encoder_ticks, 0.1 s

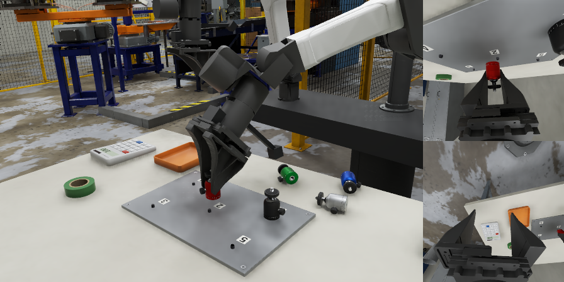R joints -10 12 89 74 90 1, 357 -350 181, 7 -1 -100, 19 98 0, 75. L joints 33 62 49 28 110 22, 614 -5 50, 71 -4 -70, 6 100 0, 27. Camera 973 473 354, -57 -75 -34, -78 62 -5
1936,2188,3064,2895,3070,2059,75,2422,2750,2601,2369,3305,2295,27

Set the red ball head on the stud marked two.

1936,2188,3064,2895,3070,2059,75,2411,2813,2496,2423,3332,2328,17
